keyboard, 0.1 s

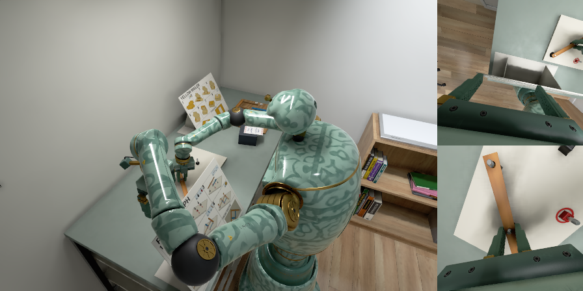R -176 886 831, -11 99 -4, 94 12 33, 21. L -171 592 473, 0 100 0, 43 0 90, 110. Base. Camera 937, 0 63 78, 100 -1 0

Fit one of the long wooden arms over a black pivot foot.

R> a1 f1 l1 x21
